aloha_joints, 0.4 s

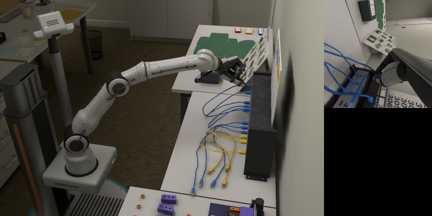R joints -26 34 53 15 45 -106, 815 414 196, 76 1 -65, 0 100 1, 0, tips 21 56 177, 23 77 179, 9 62 96, -14 57 86, -30 58 77. Torso joints 237. Base. Camera 846 -1270 1144, -22 81 -55, 97 24 -3
[-0.452, 0.589, 0.923, 0.263, 0.785, -1.850, 0.00, 0.021, 0.056, 0.177, 0.023, 0.077, 0.179, 0.009, 0.062, 0.096, -0.014, 0.057, 0.086, -0.030, 0.058, 0.077, 0.237, 0.000, 0.000, 0.000]

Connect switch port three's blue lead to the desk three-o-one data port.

[-0.445, 0.633, 0.850, 0.238, 0.821, -1.848, 0.00, 0.023, 0.079, 0.169, 0.027, 0.052, 0.170, 0.009, 0.062, 0.091, -0.015, 0.059, 0.081, -0.030, 0.059, 0.073, 0.237, 0.000, 0.000, 0.000]
